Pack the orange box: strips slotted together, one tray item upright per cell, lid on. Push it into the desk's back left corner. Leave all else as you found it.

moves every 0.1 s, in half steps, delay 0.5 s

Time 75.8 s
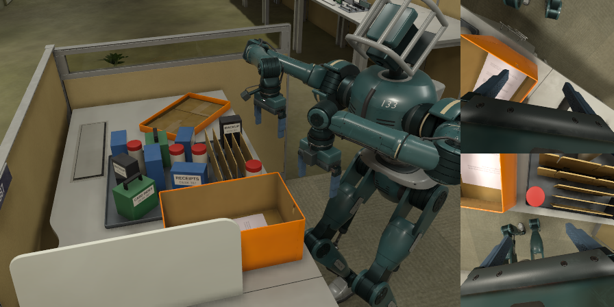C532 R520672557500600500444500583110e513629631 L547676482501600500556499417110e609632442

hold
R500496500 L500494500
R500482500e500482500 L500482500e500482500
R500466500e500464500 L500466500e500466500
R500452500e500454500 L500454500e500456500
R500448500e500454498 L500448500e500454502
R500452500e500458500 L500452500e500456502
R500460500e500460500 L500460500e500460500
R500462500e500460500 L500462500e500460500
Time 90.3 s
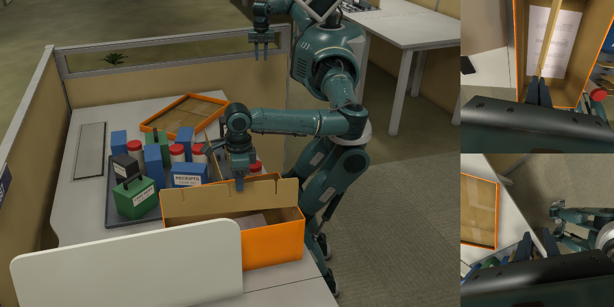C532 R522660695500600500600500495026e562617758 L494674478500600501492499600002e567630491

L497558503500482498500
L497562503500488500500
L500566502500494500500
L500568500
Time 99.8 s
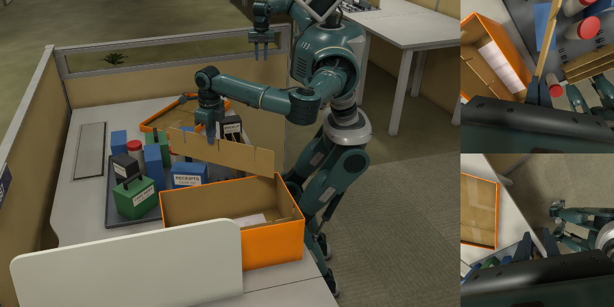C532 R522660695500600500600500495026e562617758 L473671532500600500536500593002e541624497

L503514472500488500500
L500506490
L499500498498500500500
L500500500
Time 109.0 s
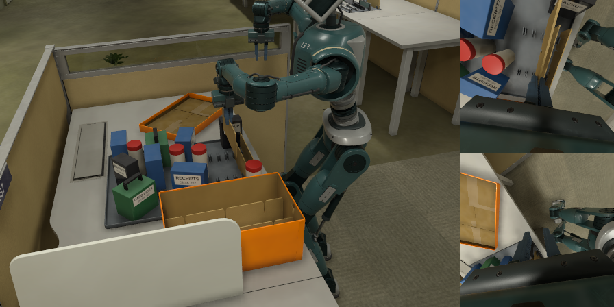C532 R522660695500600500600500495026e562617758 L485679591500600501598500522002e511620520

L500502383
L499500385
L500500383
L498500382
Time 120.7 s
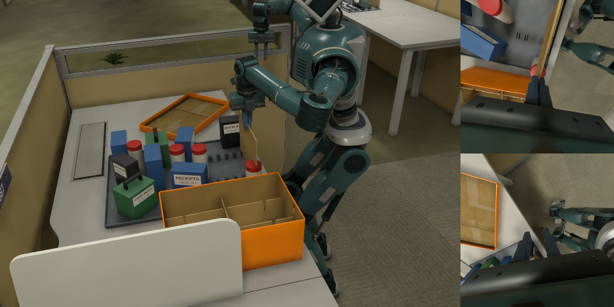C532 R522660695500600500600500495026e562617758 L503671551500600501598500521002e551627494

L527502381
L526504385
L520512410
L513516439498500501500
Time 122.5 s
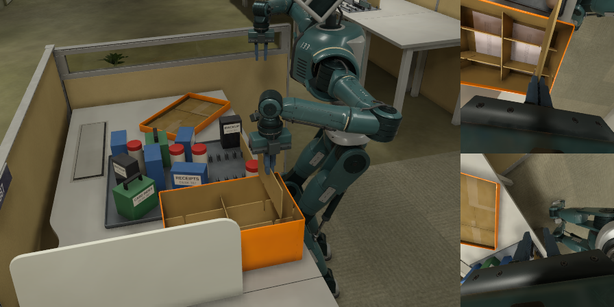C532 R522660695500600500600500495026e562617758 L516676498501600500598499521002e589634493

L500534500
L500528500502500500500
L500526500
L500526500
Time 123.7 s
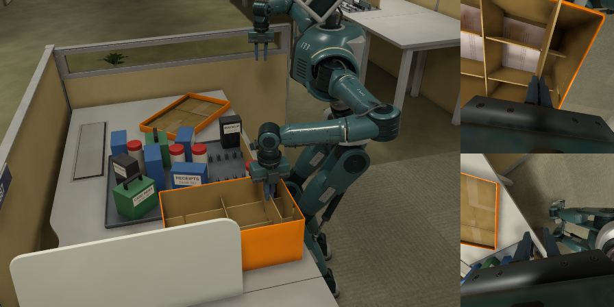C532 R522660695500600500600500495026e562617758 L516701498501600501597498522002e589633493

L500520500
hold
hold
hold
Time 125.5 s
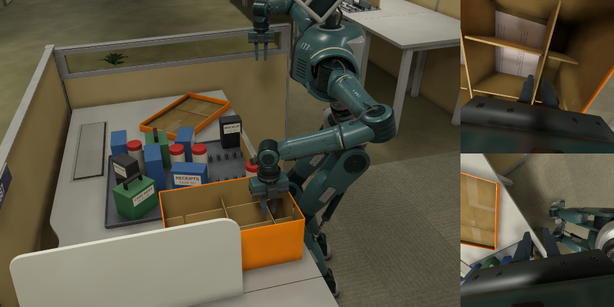C532 R522660695500600500600500495026e562617758 L516707498501600501597499522017e588634493

L484490618
L485500622
L485500624
L483500623
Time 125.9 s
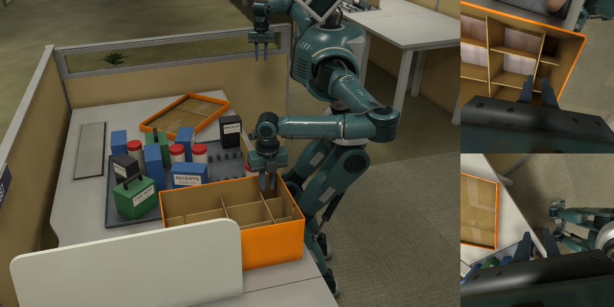C532 R522660695500600500600500495026e562617758 L514691510501600501597499522017e587634493

L483500621
L483500621
Re500502500 L483500621e367482538
L483500621e366476554
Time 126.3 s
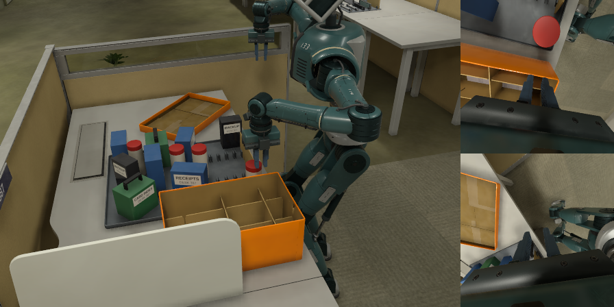C532 R522660695500600500600500495026e562617758 L511690536501600500598499521017e571632491

L483500619
L483502621500502500500
L482504615
L486510591
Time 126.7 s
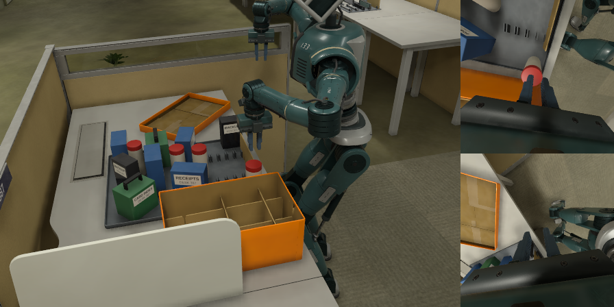C532 R522660695500600500600500495026e562617758 L507690562501600500598499521017e543629496

L491516562
L495514530
L498506510
hold
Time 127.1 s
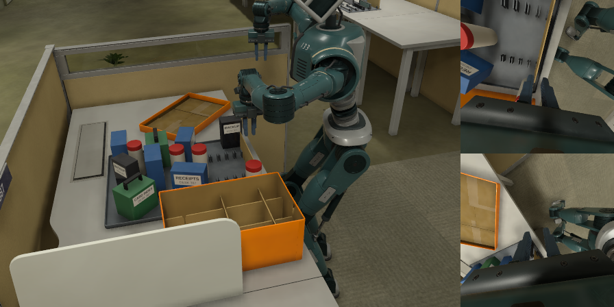C532 R522660695500600500600500495026e561617758 L504690587501600499598499521017e516626514

L500500500
hold
hold
L500516500
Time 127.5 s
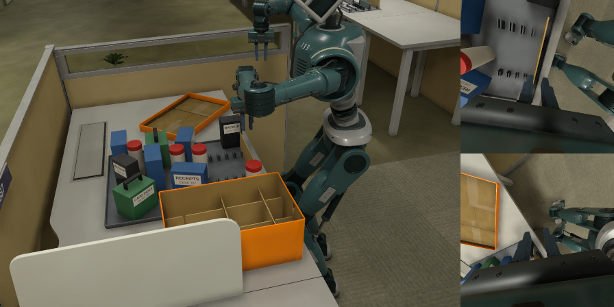C532 R522660695500600500600500495026e562617758 L502693596500600500598500521017e510627522

L500534500501498502500
L500546500
L500554500
L500558502
L500560500e496524507
L500552500
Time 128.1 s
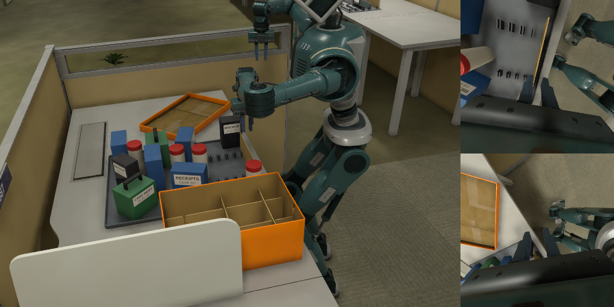C532 R522660695500600500600500495026e562617758 L502695596500600500598500521017e509628522

L500544500
L500532500
L500520500
L500508500
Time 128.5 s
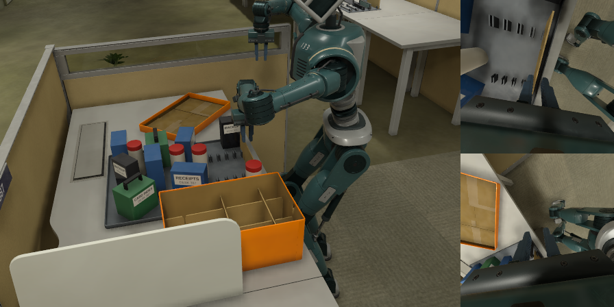C532 R522660695500600500600500495026e562617758 L502707596499600500598500521017e509634523

hold
L500500500
L500500500500500500483
hold
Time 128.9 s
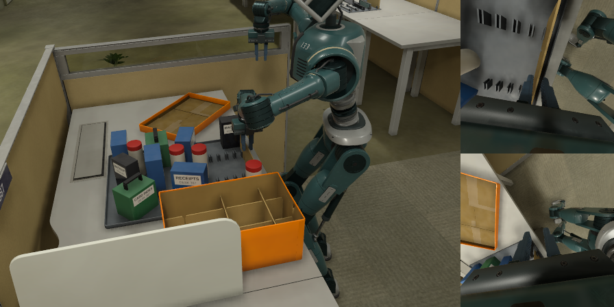C532 R522660695500600500600500495026e562617758 L502716596499600501598501521017e508639524

hold
hold
hold
hold
L500466500
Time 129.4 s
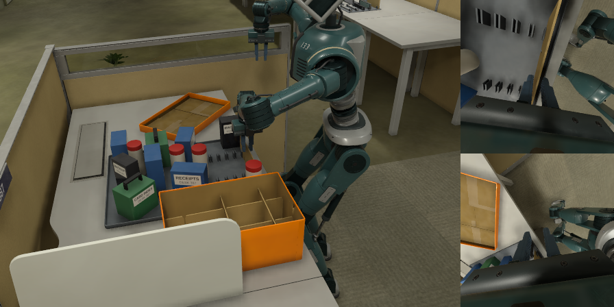C532 R522660695500600500600500495026e562617758 L502716596499600501598501521009e509639524

L500432500
L500410500
L500406498
L498402500e505444495
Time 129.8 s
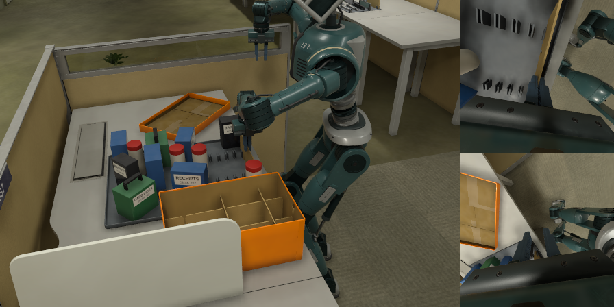C532 R522660695500600500600500495026e562617758 L502716596499600501598501521002e509639524

L498400500
L497400495
L496408485
L482428456
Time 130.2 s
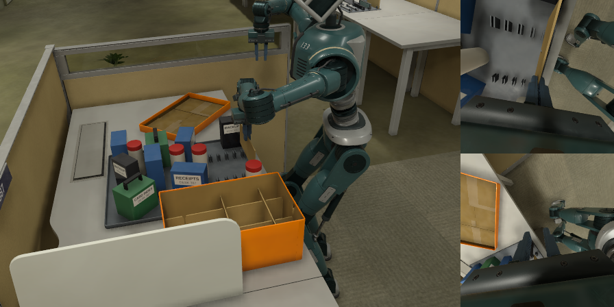C532 R522660695500600500600500495026e562617758 L502699596499600501598501521002e510631522

L466452426
L456476401e564504439
L454494390498500500500e568512440
L453502388e566512450
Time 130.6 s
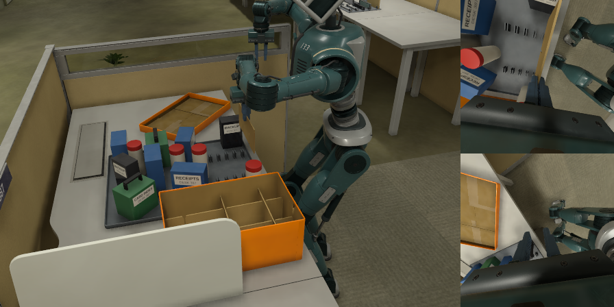C532 R522660695500600500600500495026e562618758 L502680595499600501598501521002e511622521

L451502389
L449500387
L451502387
L453502388
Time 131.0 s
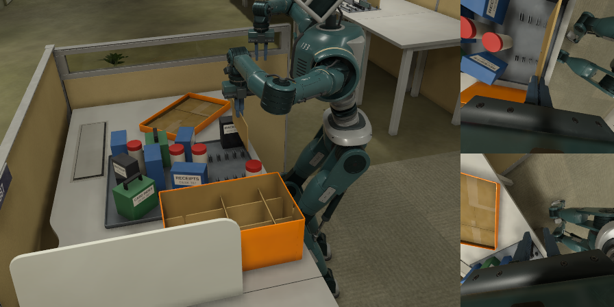C532 R522660695500600500600500495026e562617758 L493671575500600501598500522002e525620507

L453500388498500500500
L451500387
L449500389
L451500389
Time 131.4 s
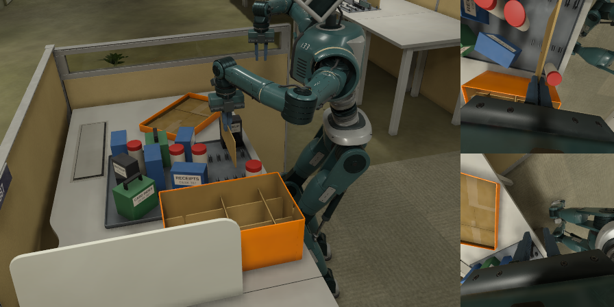C532 R522660695500600500600500495026e562617758 L482671551500600501598500522002e537624499

L451500389e486492507
L451500389
L449498389
L450502393498498500500
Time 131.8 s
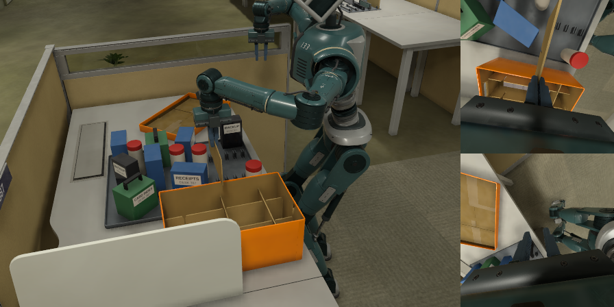C532 R522660695500600500600500495026e562617758 L473671530501600501598499522002e540625498

L452504400
L462510421
L471516442
L481514469
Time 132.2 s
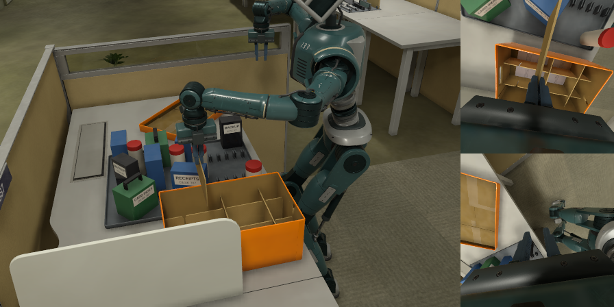C532 R522660695500600500600500495026e562617758 L462671502501600501598499522002e536624500

L490508489
hold
hold
hold
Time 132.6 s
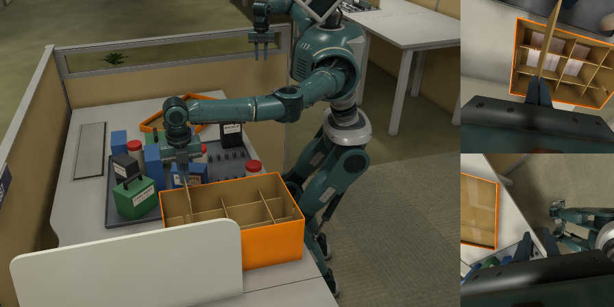C532 R522660695500600500600500495026e562617758 L454673484501600501597498523002e524624507

hold
L500512502
L499526504502500500500
L499538504
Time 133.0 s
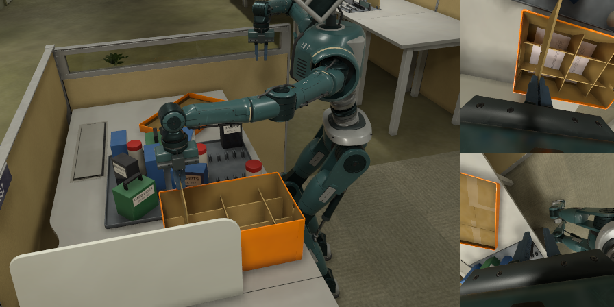C532 R522660695500600500600500495026e562617758 L453674483501600500597499523002e523624509

L498544501
L498552501
L500554502
L500544502
L500532500
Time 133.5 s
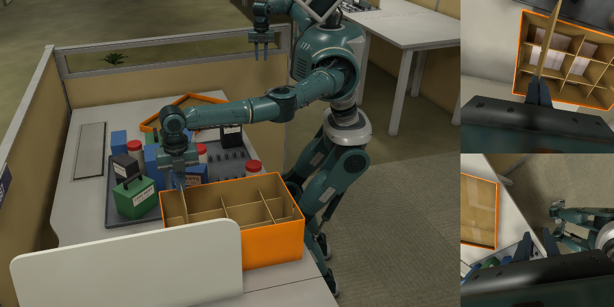C532 R522660695500600500600500495026e562617758 L453677483501600500597499523002e523626508

L500526500
L500526500
L500530500
L500536500
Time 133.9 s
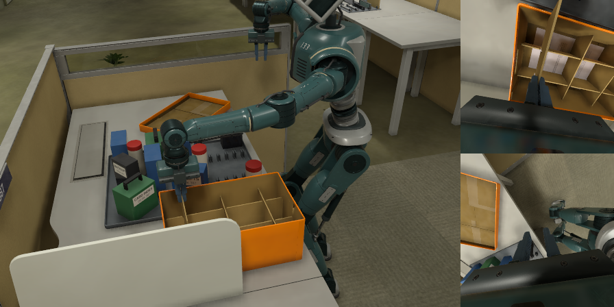C532 R522660695500600500600500495026e562617758 L453689483501600501597499522002e523631508

L500546500
L500552500
L500556500
L500556500
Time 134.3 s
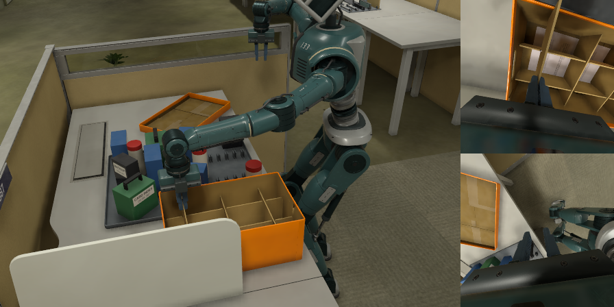C532 R522660695500600500600500495026e562617758 L453694483501600501597499523002e523633508

L500546500
L500534500
L500524500
L500518500
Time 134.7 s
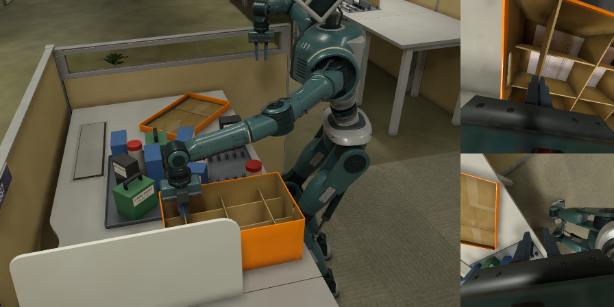C532 R522660695500600500600500495026e562617758 L453705483501600501597499522002e521638510

hold
hold
hold
hold
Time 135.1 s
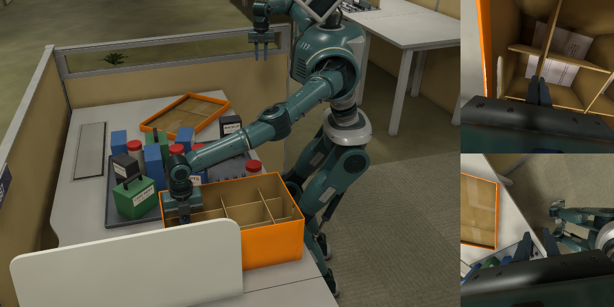C532 R522660695500600500600500495026e562617758 L453713483501600501597499522002e520642512

hold
L500500498
hold
hold
hold
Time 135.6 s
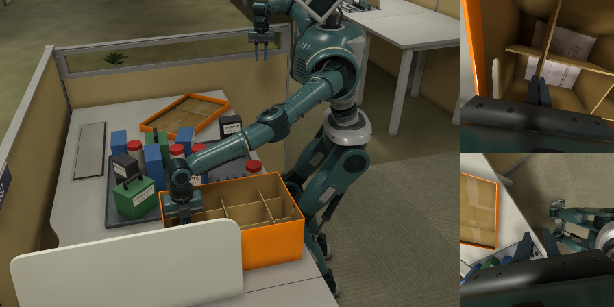C532 R522660695500600500600500495026e562617758 L453716483501600501597499522002e519643513

L498500500500500498515
hold
hold
hold
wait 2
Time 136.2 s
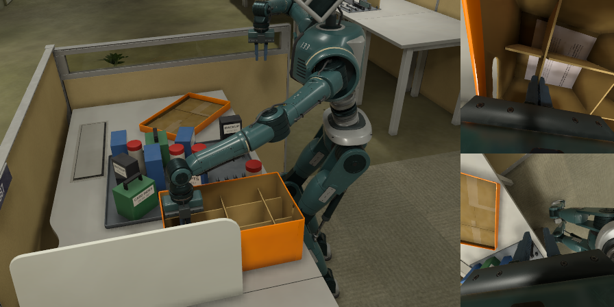C532 R522660695500600500600500495026e562617758 L453716483501600501597499522003e518643514

L500466500
L501432502500500500503
L502412511500496502500
L499414522500490500508
L497424547500476500500
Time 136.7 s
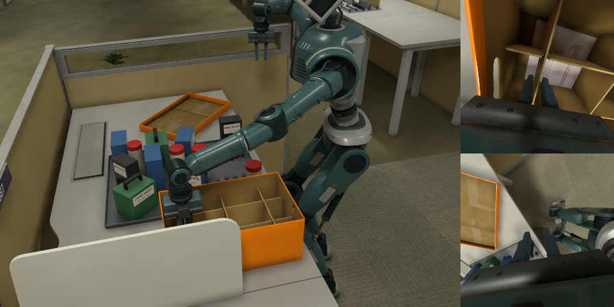C532 R522660695500600500600500495026e562617758 L453716483502600501597498522017e518643514

Re500500500 L497438573500464500511e523464483
L497460596502452500500
L494482610502444500514
L495496616500438498500
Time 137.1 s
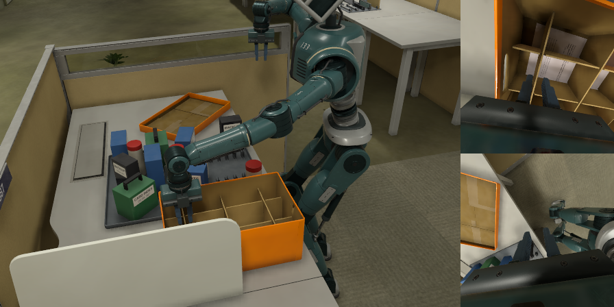C532 R522660695500600500600500495026e562617758 L453704484501600501597499523020e522637509

L494500618500438498514
L494500618502438500500
L495500616502438500514
L495502616500438500500
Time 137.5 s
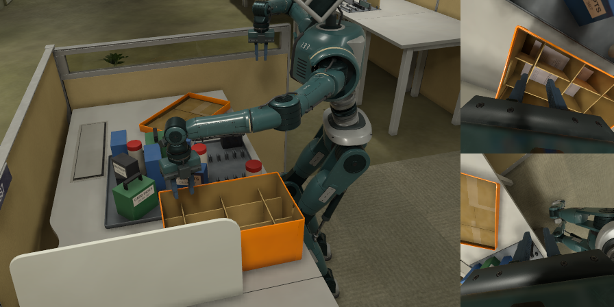C532 R522660695500600500600500495026e562617758 L452690499500600501588499547038e526630506

L494506610500442500507e466492531
L496512585502456500500e471496526
L497516555502472500500
L500514527502486500500
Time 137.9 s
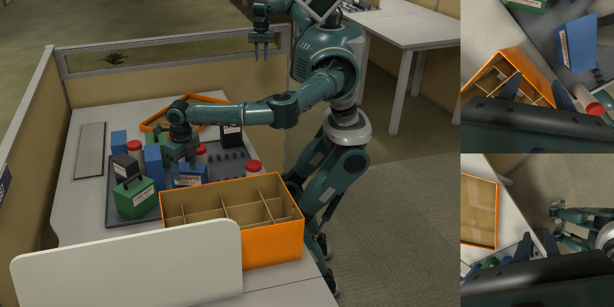C532 R522660695500600500600500495026e562617758 L451690527500600500554500584065e523629508

L500506510500494498500
hold
hold
hold
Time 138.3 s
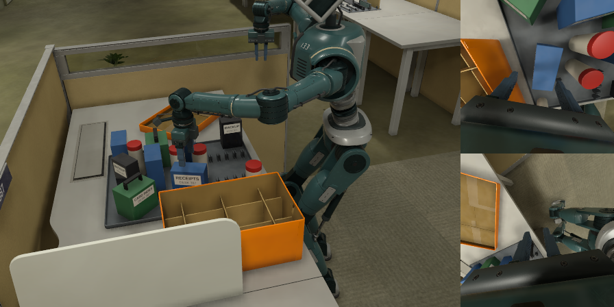C532 R522660696500600500600500495026e562617758 L450691546499600500523500597076e517629513

L500520500500498500500
L502540500498498500500
L502552500499498498500
L500552500
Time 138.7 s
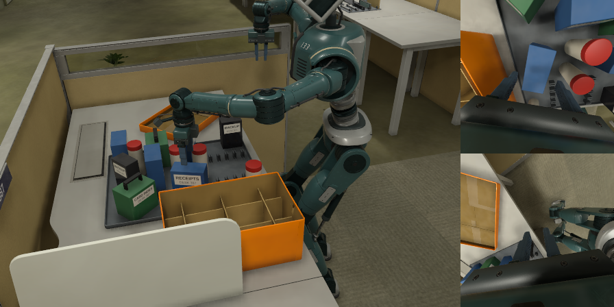C532 R522660695500600500600500495026e562617758 L450693550500600500516500599076e516629515

L500542500
L500528500
L500512500
hold
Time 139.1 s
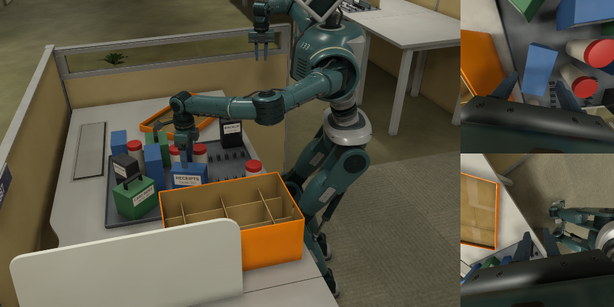C532 R522660695500600500600500495026e562617758 L450698550500600499515501599076e515632515

hold
L500500500500500500495
hold
L500500500500500500495
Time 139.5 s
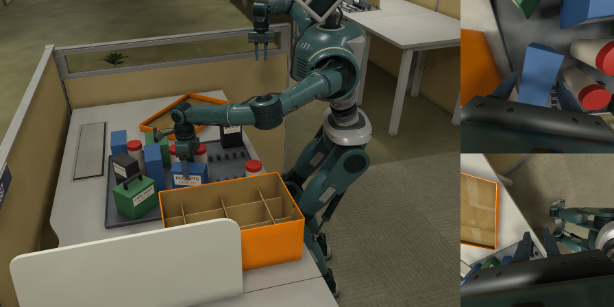C532 R522660695500600500600500495026e562617758 L450706550501600499514500599076e514635516

hold
L500500500500500500495
hold
L500500500500500500495
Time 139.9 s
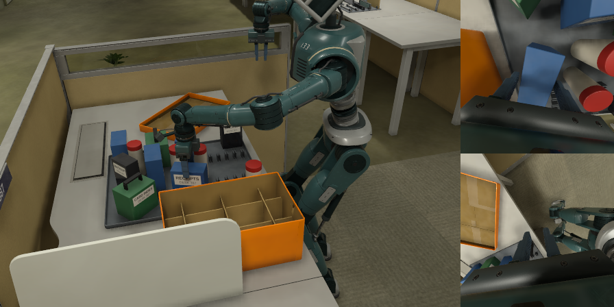C532 R522660695500600500600500495026e562617758 L450706550501600499514500599071e514635516

hold
hold
hold
L500500500500500500495
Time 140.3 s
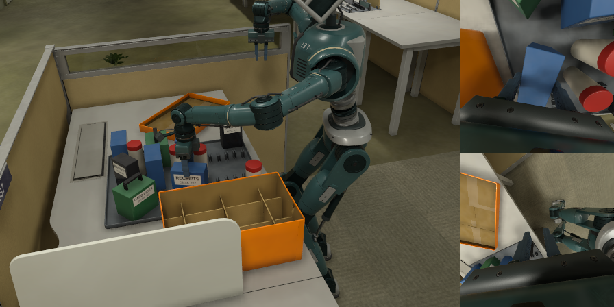C532 R522660695500600500600500495026e562617758 L450706550501600499514500599061e514635516

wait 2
L500468500
L500434500
L500410500
L500402500
L500400500
L500402500
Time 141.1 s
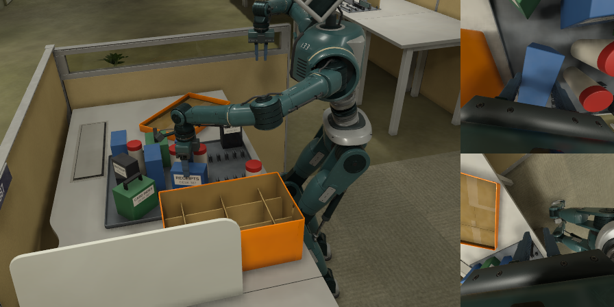C532 R522660695500600500600500495026e562617758 L450706550501600499514501599059e515634516

L500404498
L506406493e506462499
L522420470498496501500e523468483
L540438444498490501500e544480463
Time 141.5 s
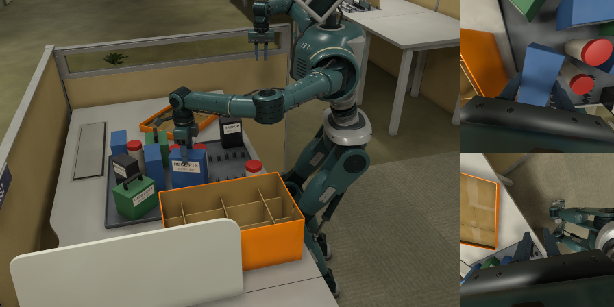C532 R522660695500600500600500495026e562617758 L450689550501600499514501599059e516629515

L558466421498488500500e562494449
L567490409498488500500
L571500404496486499500
L571500404496486499500
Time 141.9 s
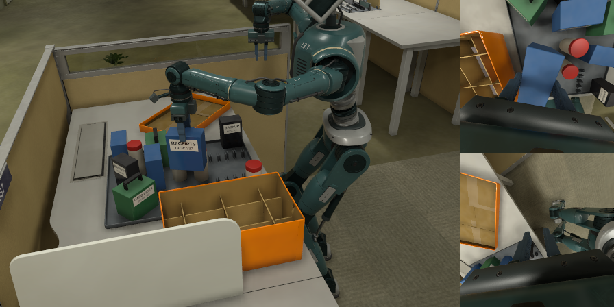C532 R522660695500600500600500495026e562617758 L450669549501600499514500599059e516621515

L570498406496486499500
L572498404496486499500
L572500404496488499500
L571500404496488499500
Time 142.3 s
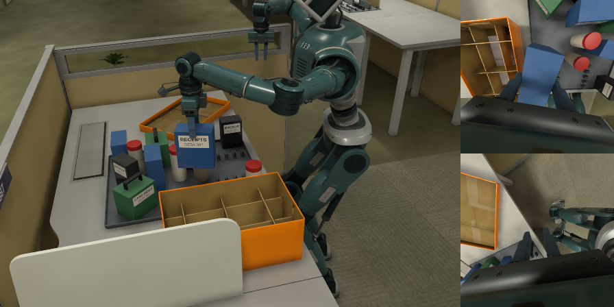C532 R522660695500600500600500495026e562617758 L461660534500600498506502600059e529619505

L570500406496486499500
L570498406496486499500
L570498406496486499500
L567502409498486500500
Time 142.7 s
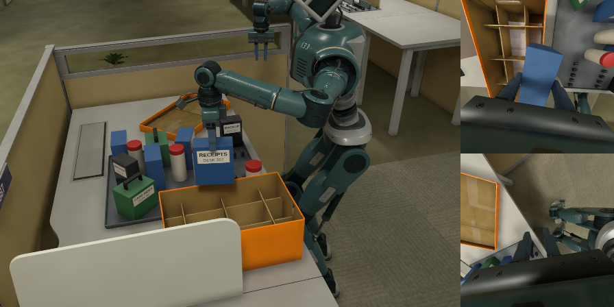C532 R522660695500600500600500495026e562617758 L477660513501600495496505600060e546624496

L552512430498490500500
L534518455498494500500e528516503
L515512479
L504504493
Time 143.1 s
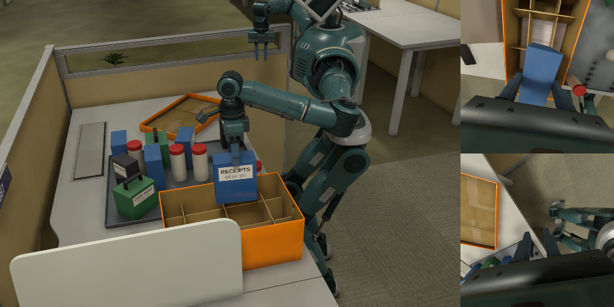C532 R522660695500600500600500495026e562617758 L492660493502600493486507599059e563629492

hold
hold
hold
hold
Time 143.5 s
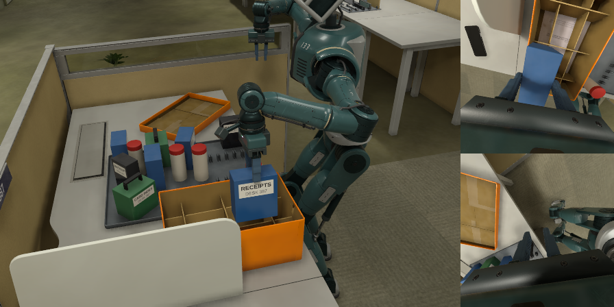C532 R522660695500600500600500495026e562617758 L504663477503600492478509597059e573632491

hold
L501498502
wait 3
L498518500498498501500
L498538501
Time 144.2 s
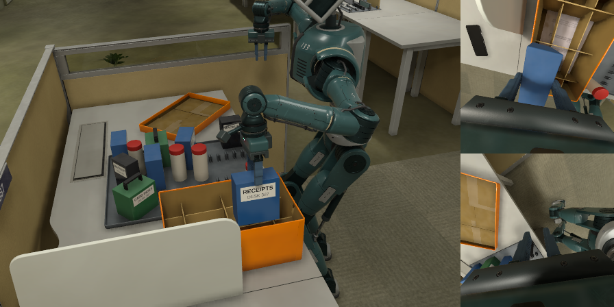C532 R522660695500600500600500495026e562617758 L504663476503600491478509597059e573633491

L500554502500498500500
L500558502
L500554500
L500544500
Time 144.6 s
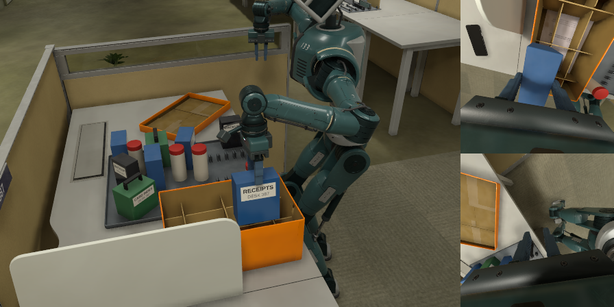C532 R522660695500600500600500495026e562617758 L504665476502600491478509597059e574633491

L500538500
L500536500
L500544500e501508502
L500552500
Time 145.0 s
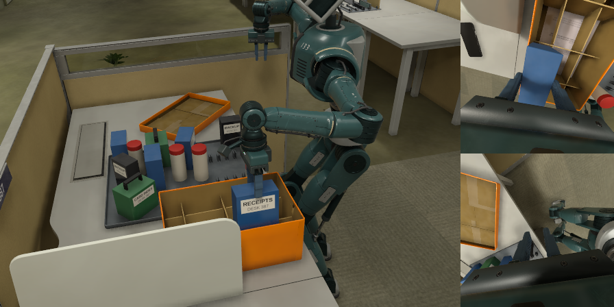C532 R522660695500600500600500495026e562617758 L504676477502600491477509597059e576634491

L500552500
L502552499
L500544498
L500536498
